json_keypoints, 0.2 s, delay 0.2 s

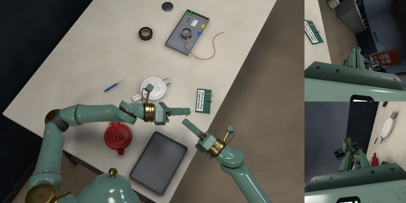R 601 -70 155, 29 95 13, 39 1 -92, 24. L 630 -57 184, 47 -87 -16, -48 -41 78, 1. Camera 142 -178 1331, 37 20 -91, 41 -91 -3
{"right": {"points": [565.9, -183.4, 139.2, 592.5, -70.1, 175.6, 609.5, -69.5, 135.0]}, "left": {"points": [573.1, 47.0, 203.3, 624.7, -61.3, 192.0, 634.8, -52.7, 175.5]}}

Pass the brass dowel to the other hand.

{"right": {"points": [568.7, -172.8, 121.9, 596.5, -69.7, 180.3, 613.7, -61.9, 143.9]}, "left": {"points": [573.2, 47.1, 203.3, 625.1, -60.9, 191.5, 634.6, -52.8, 175.9]}}
